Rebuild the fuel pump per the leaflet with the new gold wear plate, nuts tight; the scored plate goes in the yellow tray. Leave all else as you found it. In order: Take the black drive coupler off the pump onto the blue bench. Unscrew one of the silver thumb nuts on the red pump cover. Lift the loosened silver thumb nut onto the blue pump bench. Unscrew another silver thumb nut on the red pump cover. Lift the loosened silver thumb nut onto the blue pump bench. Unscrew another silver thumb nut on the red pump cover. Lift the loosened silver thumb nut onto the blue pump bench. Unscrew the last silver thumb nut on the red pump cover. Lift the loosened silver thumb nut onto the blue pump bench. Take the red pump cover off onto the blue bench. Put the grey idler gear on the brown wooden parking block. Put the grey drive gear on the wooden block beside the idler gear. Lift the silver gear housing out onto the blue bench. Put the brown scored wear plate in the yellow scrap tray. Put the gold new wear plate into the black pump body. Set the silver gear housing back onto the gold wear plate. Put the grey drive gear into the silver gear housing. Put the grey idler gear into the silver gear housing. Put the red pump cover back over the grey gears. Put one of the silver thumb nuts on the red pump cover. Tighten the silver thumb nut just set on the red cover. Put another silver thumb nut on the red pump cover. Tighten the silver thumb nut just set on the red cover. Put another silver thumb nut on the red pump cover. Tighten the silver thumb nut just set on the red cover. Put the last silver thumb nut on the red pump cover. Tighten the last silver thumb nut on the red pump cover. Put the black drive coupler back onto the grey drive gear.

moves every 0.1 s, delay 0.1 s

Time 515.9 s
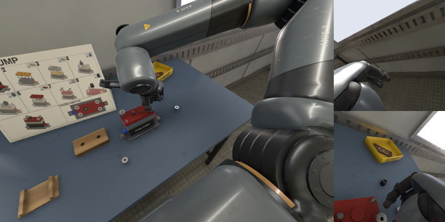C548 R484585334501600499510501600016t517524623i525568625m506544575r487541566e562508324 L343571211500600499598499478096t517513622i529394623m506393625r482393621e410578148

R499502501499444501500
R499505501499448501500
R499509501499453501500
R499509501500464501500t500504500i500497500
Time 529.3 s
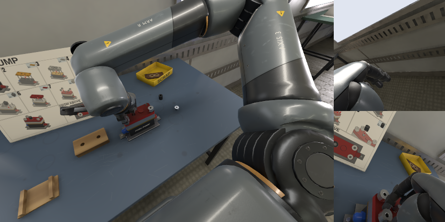C548 R462588319499600498502502600005t515532623i525562624m506545563r486542556e539513331 L343571211500600499598500478096t517513622i529394623m506393625r482393621e410578148

R499500499500557499500e456489485
R498500500500558500500
R498500500500559500500
R498500501500558500500
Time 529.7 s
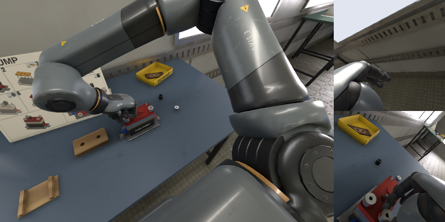C548 R462588319499600500576501565005t515532623i525562624m506545563r486542556e521510327 L343571211500600499598500478096t517513622i529394623m506393625r482393621e410578148

R498500501500557500500
R498500501499557500500e500513507
R498500502499557500500
R498500502499558500500t508524491
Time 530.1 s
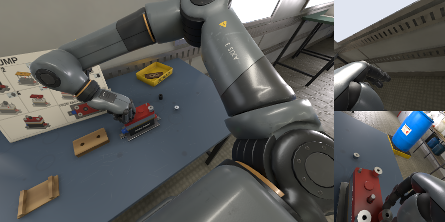C548 R461588319499600500599501485005t515532623i525562624m506545563r486542556e518517329 L343571211500600499598500478096t517513622i529394623m506393625r482393621e410578148

R499500502499558500500
R499500503500558501500e533504509
R499500503500558501500
R500499503500559501500
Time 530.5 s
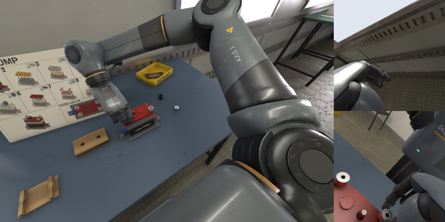C548 R461589319500600501554501416005t515532623i525562624m506545563r486542556e527521333 L343571211500600499598500478096t517513622i529394623m506393625r482393621e410578148

R500500503499558501500e549496499
R501500503499558501500
R501499503499557501500
R501500502499554501500
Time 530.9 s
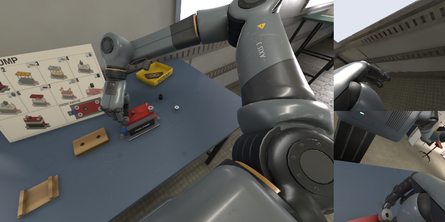C548 R461588320501600501472501404005t516532623i525562624m506545563r486542556e547519333 L343571211500600499598499478096t517513622i529394623m506393625r482393621e410578148

R502500502500547501500t506521493i498479491
R501499501500531501500t503509498i499491497
R500499501500513501500t500499500i500501500
R500500501t500499500
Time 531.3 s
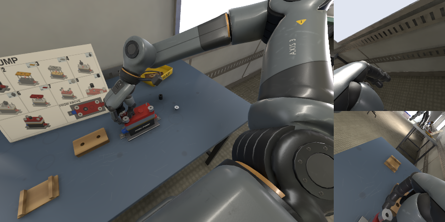C548 R461588320500600500419500441005t516532623i525562624m506545563r486542556e562516328 L343571211500600499598500478096t517513622i529394623m506393625r482393621e409578148

R500500501500501500500t500499500i500502500
Rt500498500i500501500
Rt500495500i500504500m500500501r500500501
Rt501494500i501505500m500499505r500499505
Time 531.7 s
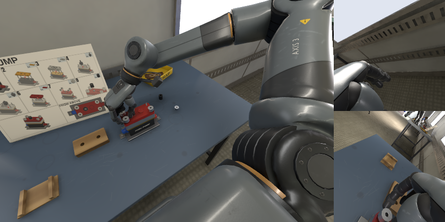C548 R461588320500600500417500444009t515530623i525565625m506545563r486542556e563516328 L343571211500600499598500478096t517513622i529394623m506393625r482393621e410578148

Rm500500506
R500499500500498500500i500501500m500500506r500499505
R499495499500485500500m500500506r500499505
R498490498500469500500m500500505r500499505e477501508
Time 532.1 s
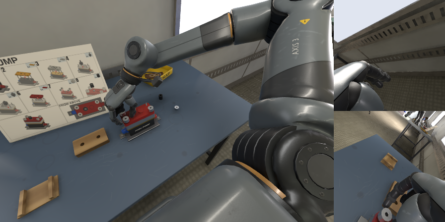C548 R461588320500600500418500443017t516524623i526570625m506545569r487541561e563516328 L343571211500600499598500478096t517513622i529394623m506393625r482393621e410578148

R498491498500455500500m500499504e464502511
R498494498500447500500m500500503r500500502
R499498498500443500500
R500499498500442500500m500500501
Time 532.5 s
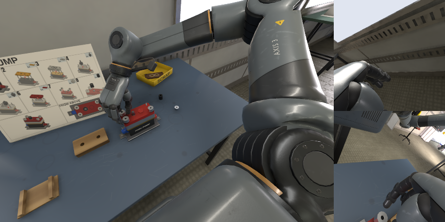C548 R461585320500600500465500406016t516524623i526569625m506544574r487540566e550518332 L343571211500600499598500478096t517513622i529394623m506393625r482393621e410578148

R501500498500443499500e451502500
R501500498501442499500
R501500498501443500500
R502500499501442500500e468494491
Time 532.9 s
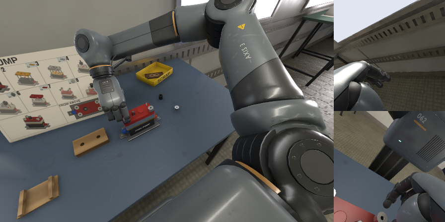C548 R461585319499600500548500412016t516524623i526569625m506544575r487541566e530519333 L343571211500600499598500478096t517513622i529394623m506393625r482393621e410578148

R502500500502443499500e474488488
R502500500502443499500e480475481
R503500500501443500500e488468478
R503499500501442500500
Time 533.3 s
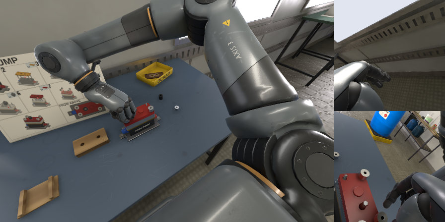C548 R462585318499600499598501479016t516524623i526569625m506544575r487541566e519514328 L343571211500600499598500478096t517513622i529394623m506393625r482393621e410578148

R503500501501442500500e508481490
R502500502501443500500
R502500503501443500500
R501500502500443500500e533490500
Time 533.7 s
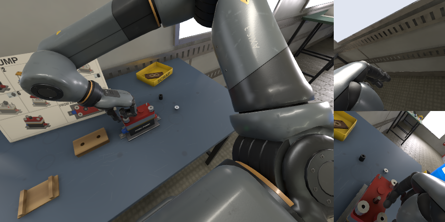C548 R463585319499600499579501561016t516524623i526569625m506544575r487541566e522505323 L343571211500600499598499478096t517513622i529394623m506393625r482393621e410578148

R500499501500444500500
R500499501500443501500
R500500502500443501500
R500501502500443500500
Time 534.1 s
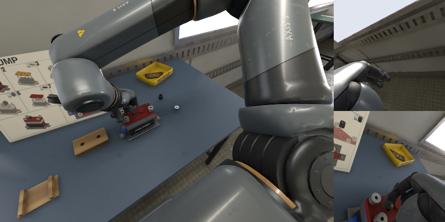C548 R462584320500600499506501600016t516524623i526569625m506544575r487541566e538503324 L343571211500600499598499478096t517513622i529394623m506393625r482393621e410578148

R500501502500444500500
R499502501500446501500
R499505501499450501500
R499510501499454501500e529522499
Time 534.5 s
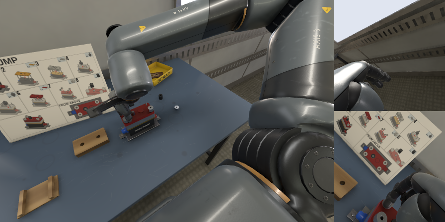C548 R462585320501600500430501572016t516524623i526569625m506544575r487541566e562512326 L343571211500600499598500478096t517513622i529394623m506393625r482393621e409578148

R499509501499469501500t501504500i500496500
R499504501499487501500
Rt500504500i499496500
Rt500504500i500496500
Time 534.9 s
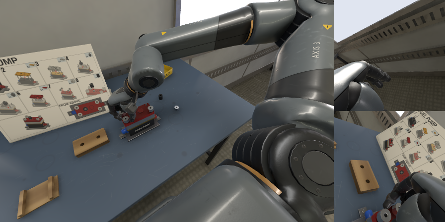C548 R462588320501600500405501532012t517526623i525566625m506544575r487541566e570518325 L343571211500600499598500478096t517513622i529394623m506393625r482393621e410578148

Ri500496500
Rt500499500i500499500
R500501500499510500500t501507498i500493498m500500499r500500499
R501501500500527500500t502517495i499484494m500500497r500500497
